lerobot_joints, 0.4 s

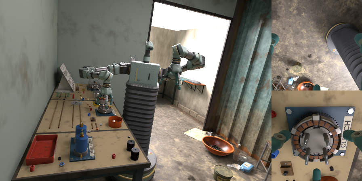R joints 69 61 -72 130 -138 116 123, 377 -276 77, 2 2 -100, 9 100 2, 105, tips 0 -61 147, 53 30 147, -52 30 147. L joints 123 37 -100 89 -108 125 -82, 495 216 343, 0 0 -100, 0 -100 0, 142, tips 0 82 147, 71 -41 147, -71 -41 147. Torso joints 392. Base. Camera 1654 51 550, -97 -7 -24, -10 99 13
{"right_j1.pos": 68.8, "right_j2.pos": 61.0, "right_j3.pos": -72.1, "right_j4.pos": 129.6, "right_j5.pos": -137.6, "right_j6.pos": 115.9, "right_j7.pos": 123.1, "right_grip.pos": 74, "right_thumb_x.pos": 0.0, "right_thumb_y.pos": -60.8, "right_thumb_z.pos": 146.5, "right_index_x.pos": 52.8, "right_index_y.pos": 30.4, "right_index_z.pos": 146.8, "right_middle_x.pos": -52.5, "right_middle_y.pos": 30.1, "right_middle_z.pos": 146.9, "left_j1.pos": 123.0, "left_j2.pos": 37.2, "left_j3.pos": -100.4, "left_j4.pos": 89.4, "left_j5.pos": -107.8, "left_j6.pos": 124.7, "left_j7.pos": -81.5, "left_grip.pos": 100, "left_thumb_x.pos": 0.0, "left_thumb_y.pos": 82.0, "left_thumb_z.pos": 146.6, "left_index_x.pos": 71.1, "left_index_y.pos": -41.1, "left_index_z.pos": 146.5, "left_middle_x.pos": -71.1, "left_middle_y.pos": -41.0, "left_middle_z.pos": 146.5, "t1.pos": 391.5, "forward.pos": 0.0, "left.pos": 0.0, "turn_left.pos": 0.0}

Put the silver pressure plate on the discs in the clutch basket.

{"right_j1.pos": 78.0, "right_j2.pos": 64.4, "right_j3.pos": -69.3, "right_j4.pos": 130.6, "right_j5.pos": -131.1, "right_j6.pos": 123.6, "right_j7.pos": 116.4, "right_grip.pos": 67, "right_thumb_x.pos": 0.0, "right_thumb_y.pos": -53.8, "right_thumb_z.pos": 146.5, "right_index_x.pos": 48.8, "right_index_y.pos": 28.4, "right_index_z.pos": 146.8, "right_middle_x.pos": -48.5, "right_middle_y.pos": 28.1, "right_middle_z.pos": 146.9, "left_j1.pos": 123.0, "left_j2.pos": 37.2, "left_j3.pos": -100.3, "left_j4.pos": 89.4, "left_j5.pos": -107.8, "left_j6.pos": 124.7, "left_j7.pos": -81.5, "left_grip.pos": 100, "left_thumb_x.pos": 0.0, "left_thumb_y.pos": 82.0, "left_thumb_z.pos": 146.6, "left_index_x.pos": 71.1, "left_index_y.pos": -41.1, "left_index_z.pos": 146.5, "left_middle_x.pos": -71.1, "left_middle_y.pos": -41.0, "left_middle_z.pos": 146.5, "t1.pos": 391.5, "forward.pos": 0.1, "left.pos": 0.0, "turn_left.pos": 0.0}
